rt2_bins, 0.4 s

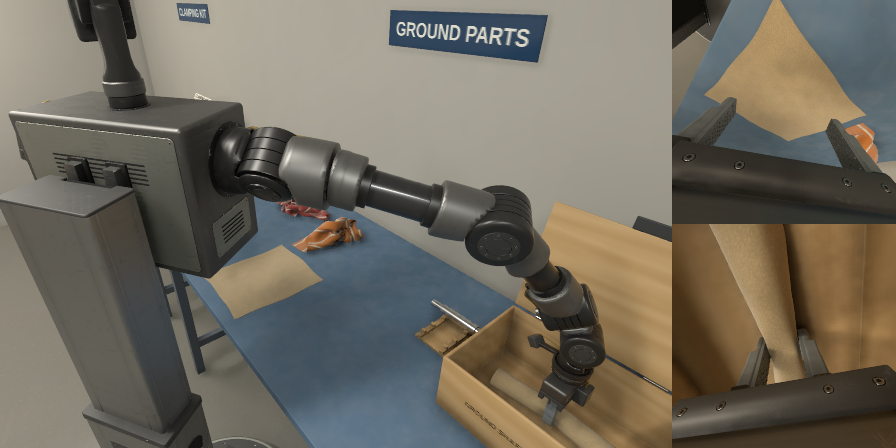R 165 -817 26, 0 0 -100, 84 -54 0, 34. L 397 132 129, 0 -43 -91, 100 -1 0, 110. Base. Camera -505 -580 803, 82 30 -49, 34 -94 -1

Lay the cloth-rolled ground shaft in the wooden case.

0 128 128 128 128 128 128 163 128 128 128 128 128 128 0 128 128 128
